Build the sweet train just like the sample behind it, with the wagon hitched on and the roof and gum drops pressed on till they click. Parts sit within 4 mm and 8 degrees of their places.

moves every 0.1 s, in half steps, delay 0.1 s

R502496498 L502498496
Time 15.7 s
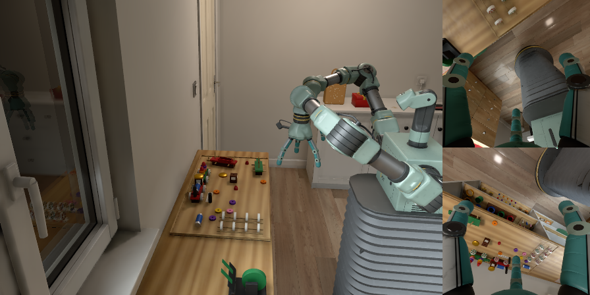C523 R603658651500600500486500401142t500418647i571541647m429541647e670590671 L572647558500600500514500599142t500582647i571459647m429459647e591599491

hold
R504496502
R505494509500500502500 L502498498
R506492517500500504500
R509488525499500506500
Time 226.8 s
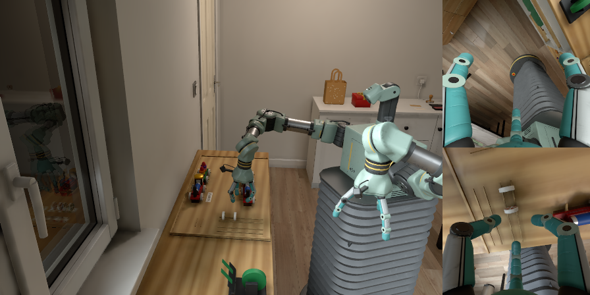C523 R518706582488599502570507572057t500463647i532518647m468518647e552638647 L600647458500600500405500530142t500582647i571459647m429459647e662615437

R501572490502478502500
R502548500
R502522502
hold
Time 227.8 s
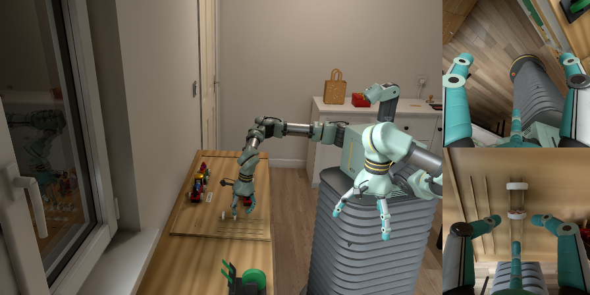C523 R518718580486599501559507581057t500463647i532518647m468518647e551645644 L600647458500600500405500530142t500582647i571459647m429459647e662615437

R501496504
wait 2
R502518502
R502536502500502500500
R502548502
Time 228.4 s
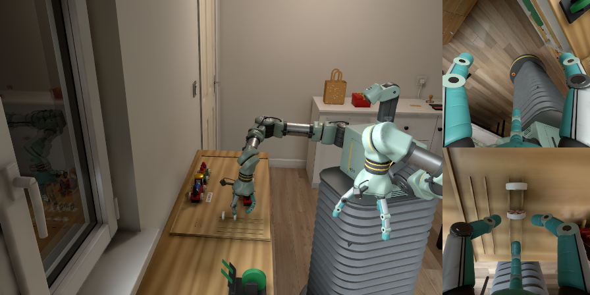C523 R518720580486599501559507581057t500463647i532518647m468518647e550647644 L600647458500600500405500530142t500582647i571459647m429459647e662615437

R500544502t500504500i496498500m504498500
R500530502500500502500t500505500i495497500m505497500
Rt500505500
Rt500505500i495497500m505497500
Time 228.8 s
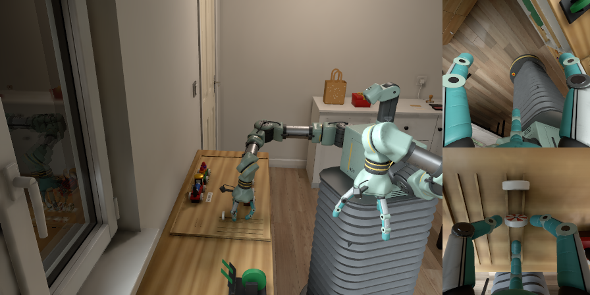C523 R518727580486599502559507580051t500466647i529517647m471517647e550650643 L599647458500600500405500530142t500582647i571459647m429459647e662615437

Rt500505500i496498500m504498500
Rt500504499i495497498m505497498
R502494502t500507497i491494496m509495496
R501470504500504500500t500510496i486491494m513493494
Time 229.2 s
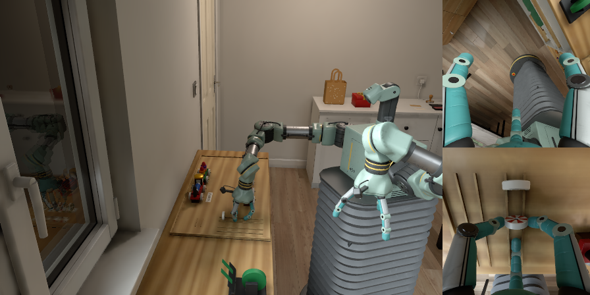C523 R518727580486599502559507580040t500471647i524515646m477513646e550651643 L600647458500600500405500530142t500582647i571459647m429459647e662615437

R501442508498512500500i488491495m510494496
R500430516494536497500t500510497i489489495m507496498
R501438528491560495500t500511497i492487496
R498460536491580493500
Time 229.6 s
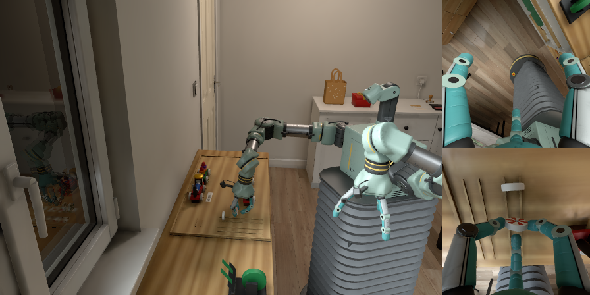C523 R518720581486599502566508575029t500473646i520516645m488507641e551646645 L600647458500600500405500530142t500582647i571459647m429459647e662615437

R497478540491588493500t500508497i495487496m499501501
R495490540491590493500t500505498i497488497m495503502
R495494538491590493500t500504499i499490498m493504503
R495494538493590493500t500503499i499493499m493504503
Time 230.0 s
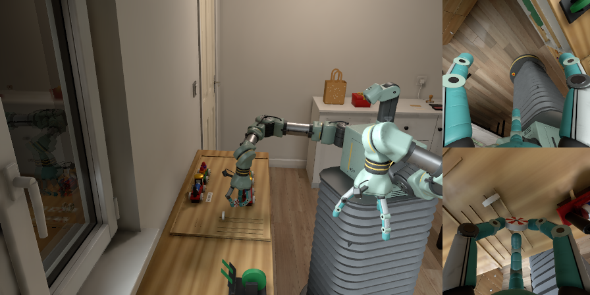C523 R517715587491600501594508532030t500472646i522515646m488507642e552646650 L600647458500600500405500530142t500582647i571459647m429459647e662615437

R497494538495592493500
R497494540497592494500t500506498i496493498m499500500
R497496540497590494500t500507498i493492497m502499499
R495494540497590492500t500508497i492491496m504498498
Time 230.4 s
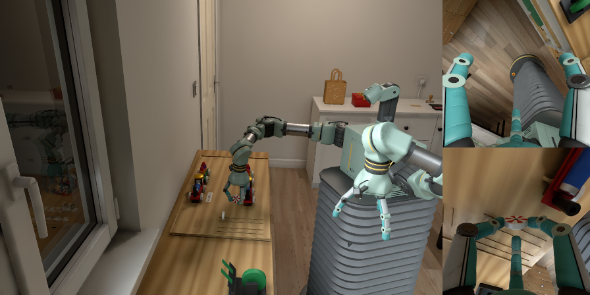C523 R516714594496600501597504476036t500472646i524514647m481511645e553649655 L600647458500600500405500530142t500582647i571459647m429459647e662615437

R495494538499590492500t500508497i491491495m504498498
R497494538499592492500i491491496
R497494538501592492500t500507498i492491496m501499500
R495494540503590492500t500508498i492490496
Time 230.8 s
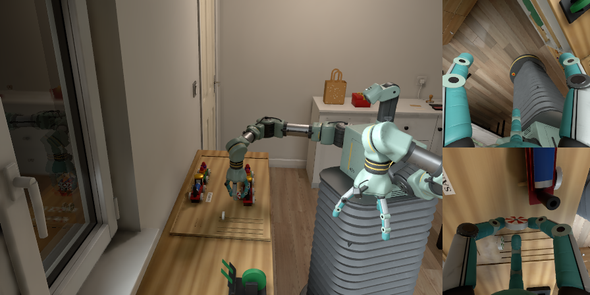C523 R515713601502600500563499422032t500472646i523515646m485508643e555652660 L600647458500600500405500530142t500582647i571459647m429459647e662615437

R495494538505590493500e505520509
R497494538505590493500e505516511
R497494538505590493500t500506498i495491497m498501501e505514511
R497498538507590493500t500504498i497493498m496502501
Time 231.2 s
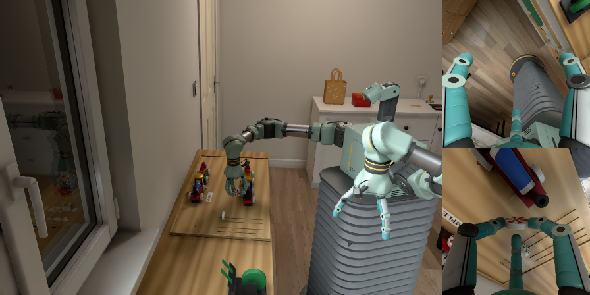C523 R514712607507600500519499402032t500472646i523515646m485508643e556654662 L600647458500600500405500530142t500582647i571459647m429459647e662614437

R495502538509590493500t500503499i498494499m495503502
R498526536509582493500t500503499i499495499m495503502
R498552530507570493500t500506498i494493497m501500500
R500572520505546495500t500510497i489491495m507496497
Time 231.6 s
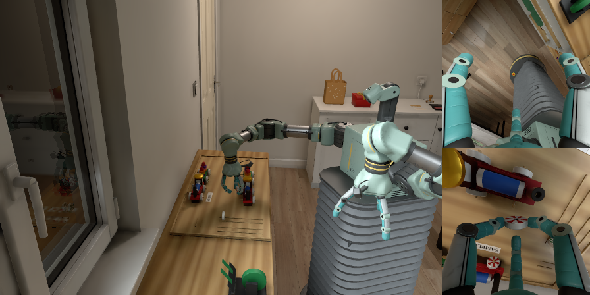C523 R514714614511599500464504407037t500471646i525514647m481511645e557656664 L600647458500600500405500530142t500582647i571459647m429459647e662615437

R501572510502524498500t500511496i487490494m508495496
R501548504
Rt500508498i492489496m501500500
Rt500506498i496489497m497502502
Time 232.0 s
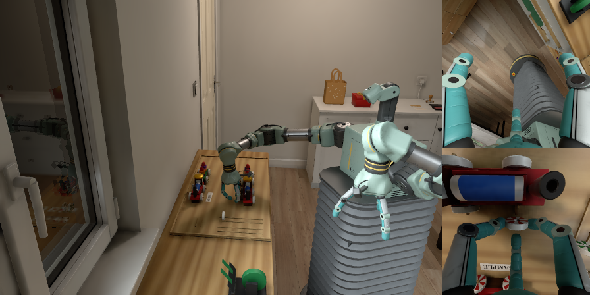C523 R513726616514599499445507416029t500473646i522516646m488507642e558664664 L599647458500600500405500530142t500582647i571459647m429459647e662615437

R502498500t500504499i498490498m495503503
R502498500500500500500t500504499i499493499m494503503
Rt500503499i499495499m494503502
R510498501t500502499i498496499m495503501
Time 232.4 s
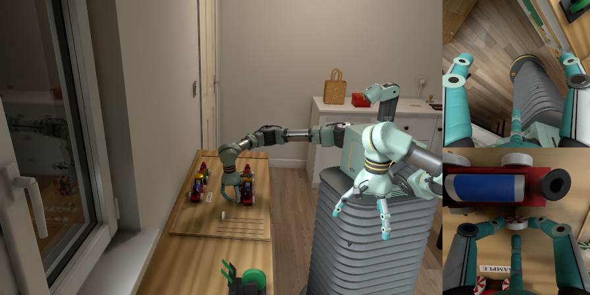C523 R513727616513599499446507416034t500472646i524514647m484509644e558664664 L600647458500600500405500530142t500582647i571459647m429459647e662615437

R516496500i498497499
R518496500t500504499i495495498m501500500
R514496500t500508498i490493496m506497498
R510498501t500511497i486490494m510494496
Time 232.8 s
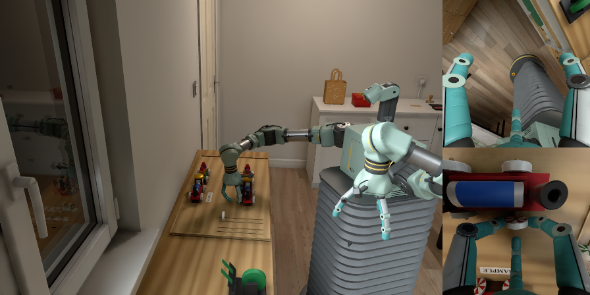C523 R515727616514599499445507416038t500471646i525514647m479512645e559664665 L600647458500600500405500530142t500582647i571459647m429459647e662615437

R508496501t500511496
R506498501t500509497i491489496m503498499
R506498499t500507498i496489497m497502501
R506500501t500505499i499490498m495503503
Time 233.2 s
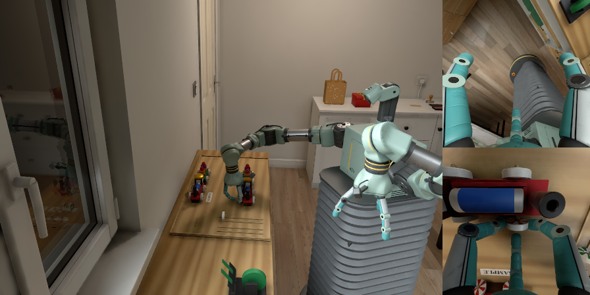C523 R516727616514599499445507416029t500473646i521516646m488507642e559665666 L600647458500600500405500530142t500582647i571459647m429459647e662615437

R506500501t500504499i499492499m494503503
R505498505t500504499i499494499m495503502
Rt500503499i498496499m496502501
Rm497502501
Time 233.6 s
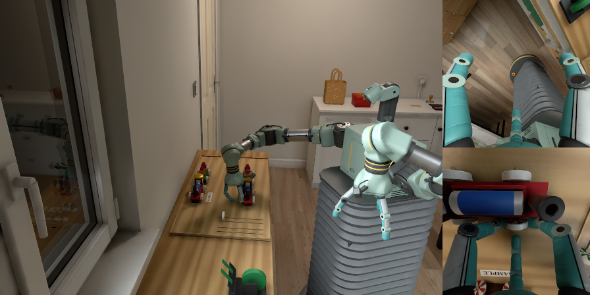C523 R517727616514599499446507416035t500472647i524515647m482510645e559665666 L600647458500600500405500530142t500582647i571459647m429459647e662615437

R504498500i498496499
hold
Rt500502499i498496499m499501500
hold
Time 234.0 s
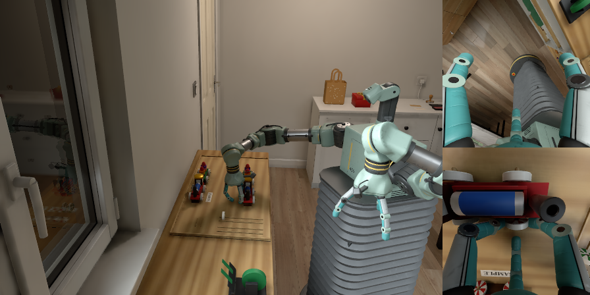C523 R517727616514599499445507416037t500472647i524515647m480512646e559665667 L600647458500600500405500530142t500582647i571459647m429459647e662615437

Rt500502500m499501500
Rt500504499i496494498m501499499
Rt500506498i493493497m504497498
Rt500505498i494493497m503498499
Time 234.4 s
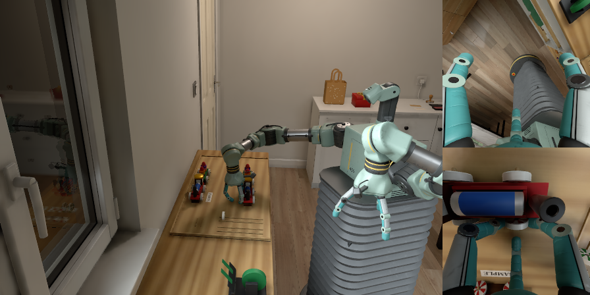C523 R517727616514599499445507416037t500472647i524515647m479512645e559665667 L600647458500600500405500530142t500582647i571459647m429459647e662615437

R502498500i495493498
R502498498t500504499i496493498
Rm499500500
R502498500t500504499i497494498
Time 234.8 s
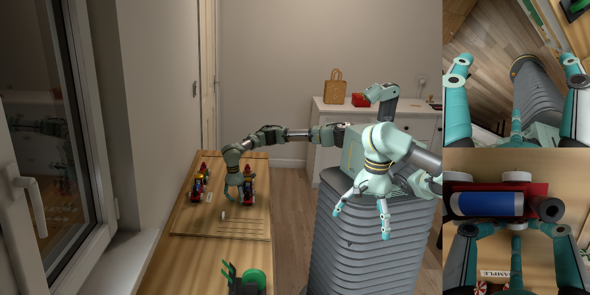C523 R517727616514599499445507416035t500472646i523515647m482510645e559665667 L600647458500600500405500530142t500582647i571459647m429459647e662615437

Rt500504499i498494499m499501501
Rt500503499i498495499m499501501
Rt500504499
Rt500503499
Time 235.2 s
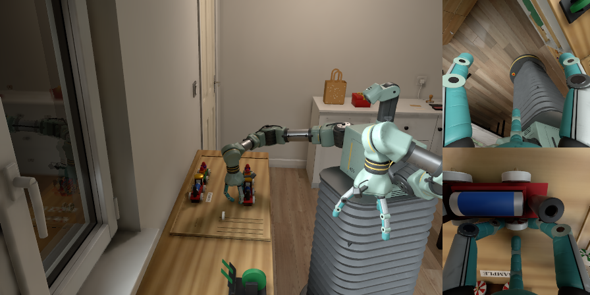C523 R517727616514599499445507416036t500472647i523515647m481511645e559665667 L600647458500600500405500530142t500582647i571459647m429459647e662615437

Rt500502499i499497499
Rt500501500i500499500
Rt500499500i501501500m499501500
Rt500498500i502501500m498501500
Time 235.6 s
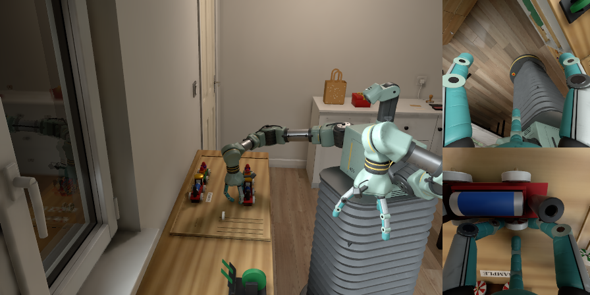C523 R517727616514599499445507416037t500471647i524515647m480511645e559665667 L600647458500600500405500530142t500582647i571459647m429459647e662615437

Rt500496500i503502500m496502500
Ri503501500
Rt500499500i503501500
Ri503501500
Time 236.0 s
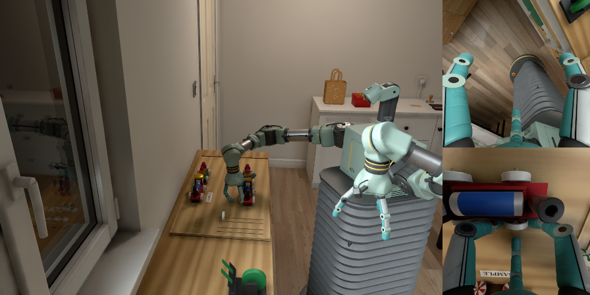C523 R517727616514599499445507416044t500467647i526517647m477513646e559665667 L600647458500600500405500530142t500582647i571459647m429459647e662615437

Rt500497500i506502500m494504501
R498498502i506502500m493504501
R494498501t500497500i506501500
R486498500499498496500i503500499
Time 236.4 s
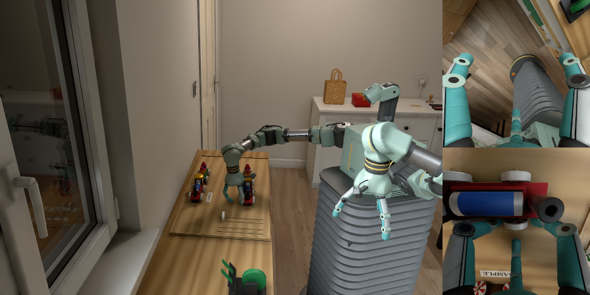C523 R517727616514599499445507416054t500465647i532519647m472516646e559665666 L600647458500600500405500530142t500582647i571459647m429459647e662615437

R482498502499498490500t500507500i494496500m505497501
R480498501498498482500t500513500i489494500m510494500
R484498502499500480500t500513500i490494500m511494500
R490498501500500486500t500506500i489494500m506497500
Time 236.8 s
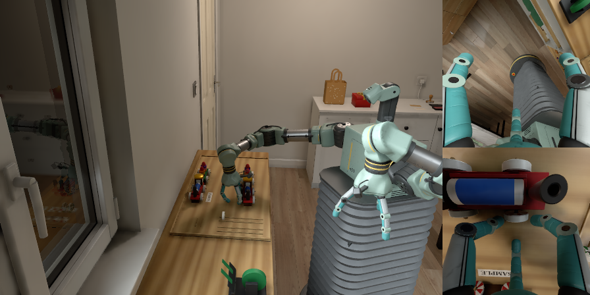C523 R514727616519598499447509416045t500471647i528516647m474515647e557664662 L600647458500600500405500530142t500582647i571459647m429459647e662615437

Rt500504500i495497500m505498500
Ri495497500
R502498502500500500500t500504498i497498498m504497498
R502498502t500501500i498499500m501499500
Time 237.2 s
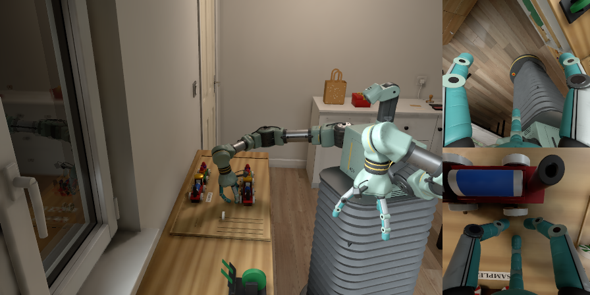C523 R513727616526597499447513416027t500479647i519511647m482511647e555663658 L599647458500600500405500530142t500582647i571459647m429459647e662615437

hold
R504498502
R512496503
R520496504500502500500
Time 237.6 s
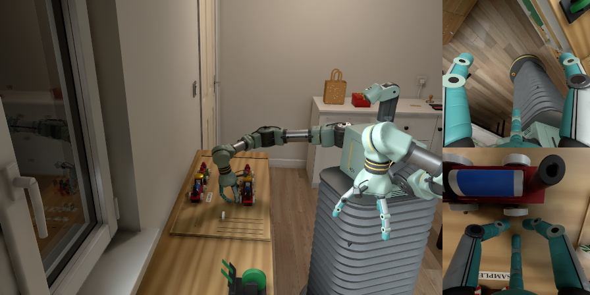C523 R513727616526597499448513416024t500480647i518510647m483510647e555663658 L599647458500600500405500530142t500582647i571459647m429459647e662615437

R524496503
R520498500
R514498500
hold
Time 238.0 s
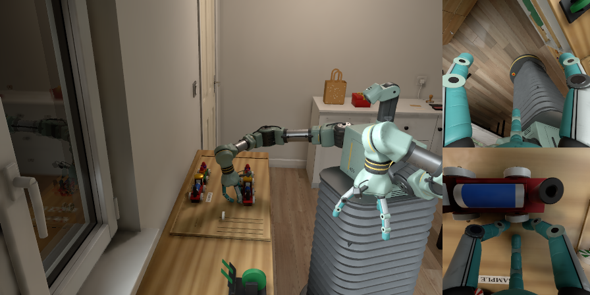C523 R516727616526597499447513416024t500480647i518510647m483510647e556664661 L600647458500600500405500530142t500582647i571459647m429459647e662615437

hold
hold
hold
hold
